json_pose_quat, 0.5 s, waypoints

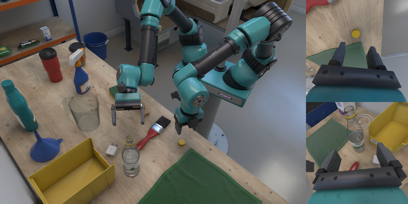R 816 -70 171, 72 57 -40, 62 -78 0, 94. L 673 103 112, -1 0 -100, -79 61 0, 56. Camera 1229 292 841, -59 -37 -72, -56 83 3
{"right": {"position": [0.816, -0.070, 0.171], "rotation": [0.182, -0.790, -0.273, -0.518], "gripper": 0.094}, "left": {"position": [0.673, 0.103, 0.112], "rotation": [0.004, 0.439, -0.898, 0.000], "gripper": 0.056}}

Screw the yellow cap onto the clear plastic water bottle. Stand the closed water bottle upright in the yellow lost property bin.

{"right": {"position": [0.831, -0.057, 0.163], "rotation": [0.211, -0.757, -0.284, -0.549]}, "left": {"position": [0.673, 0.103, 0.082], "rotation": [0.002, 0.473, -0.881, 0.001]}}
